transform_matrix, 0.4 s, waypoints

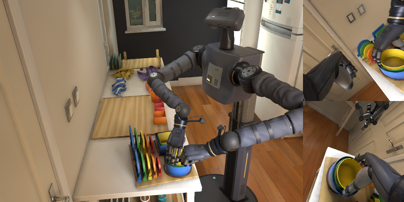R 439 193 93, 4 -8 -100, 66 75 -4, 96, tips 15 -14 123, 21 101 125, 4 100 126, -12 95 121, -27 94 107. L 480 344 172, 23 -25 -94, -82 48 -33, 0, tips 21 -44 80, 17 -47 124, 6 -43 75, -10 -40 66, -22 -38 60. Base. Camera 894 1074 894, -32 -84 -45, -92 38 -5
right matrix: -0.748 0.663 0.038 0.439 0.659 0.748 -0.081 0.193 -0.082 -0.035 -0.996 0.093; gripper: 0.096; thumb: 0.015 -0.014 0.123; index: 0.021 0.101 0.125; middle: 0.004 0.100 0.126; ring: -0.012 0.095 0.121; little: -0.027 0.094 0.107
left matrix: -0.527 -0.817 0.232 0.480 -0.845 0.475 -0.247 0.344 0.092 -0.326 -0.941 0.172; gripper: 0.000; thumb: 0.021 -0.044 0.080; index: 0.017 -0.047 0.124; middle: 0.006 -0.043 0.075; ring: -0.010 -0.040 0.066; little: -0.022 -0.038 0.060
base: 0.000 0.000 0.000

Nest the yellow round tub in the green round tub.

right thumb: 0.015 -0.019 0.120; index: 0.021 0.108 0.123; middle: 0.004 0.108 0.125; ring: -0.012 0.105 0.121; little: -0.028 0.103 0.103
left matrix: -0.528 -0.817 0.232 0.480 -0.845 0.475 -0.247 0.344 0.091 -0.326 -0.941 0.172; index: 0.017 -0.048 0.125
